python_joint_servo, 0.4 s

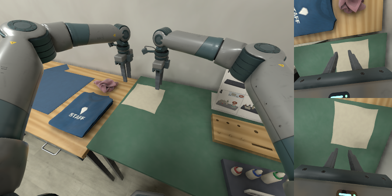R joints 98 10 -91 73 97 -93 -12, 679 4 171, 0 0 -100, 97 -25 0, 41. L joints 108 27 -111 71 -72 84 -63, 732 210 171, 0 1 -100, 97 -25 0, 41. Torso joints 686. Base. Head 7 43. Camera 139 11 567, 72 9 -68, 12 -99 0
right.servo_j([1.715, 0.175, -1.591, 1.278, 1.701, -1.615, -0.212])
right.gripper.move(0.041)
left.servo_j([1.878, 0.463, -1.933, 1.248, -1.252, 1.458, -1.105])
left.gripper.move(0.041)
torso.move(0.686)
base.move(0.000, 0.000, 0.000)
head.move(0.118, 0.749)

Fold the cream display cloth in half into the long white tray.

right.servo_j([1.629, 0.161, -1.617, 1.206, 1.633, -1.554, -0.274])
left.servo_j([1.772, 0.415, -1.941, 1.152, -1.294, 1.388, -1.142])
